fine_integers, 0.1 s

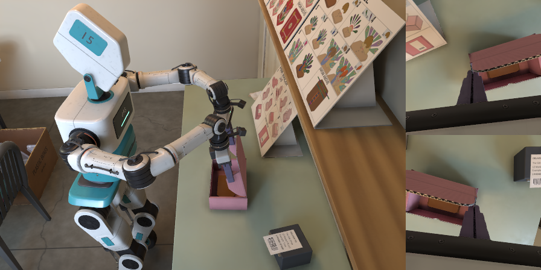R 579 -143 175, 19 1 -98, 19 -98 3, 2. L 566 76 174, 19 1 -98, -8 -100 -3, 2. Base. Camera 671 -1124 1171, -15 77 -62, 99 14 -6
57915,-14337,17525,31049,3005,3068,180,56603,7642,17394,-31036,1246,-3011,180,0,0,0

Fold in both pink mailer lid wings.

56838,-13760,16754,31172,310,4724,0,55686,7002,16621,-30978,-1428,-4634,0,-4,-2,0
